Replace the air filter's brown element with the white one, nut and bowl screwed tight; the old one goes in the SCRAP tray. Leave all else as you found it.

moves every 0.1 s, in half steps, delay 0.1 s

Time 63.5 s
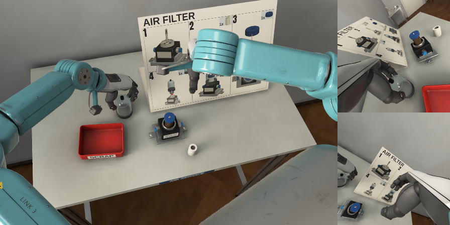C559 R523640357500600500509500600053t515512624i524578625m506581625e593603323 L477684370500600500421500438049t517486624i525421626m506422626e427620294

R463562483500512500500t500503500m500495500 L500432500t499506500i499494500
R465566485500512500500t500503500m500496500 L498412500
R472570488500512500500i500498500m500497500 L488406500m501499500
R476570487500512500500t500511498i499494499m500495498 L478410499
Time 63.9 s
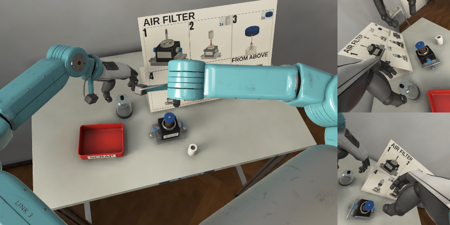C559 R516653354500600500518500598043t515518624i524575625m506576625e585607323 L476668370500600500421500438062t516492624i524415626m506415626e427614292

R480570491500512500500t500501500i500499500m500499500 L467434499
R485570492500512500500i500502500 L463464497
R490566497500512502500m500502501 L474486500
R496558499500512502500
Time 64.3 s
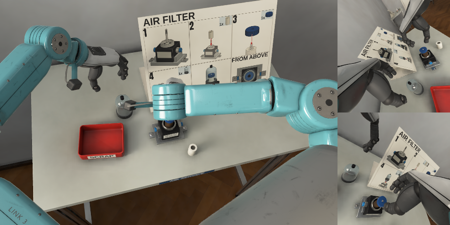C559 R513668352500600500527500596041t515519624i524575625m506575625e580615324 L470658369500600500421500438062t515492624i524415626m507415626e426612289

R500542500500512500500
R500532500500512500500e486528502
R500522500500512500500e490526501
R500518498500510500500
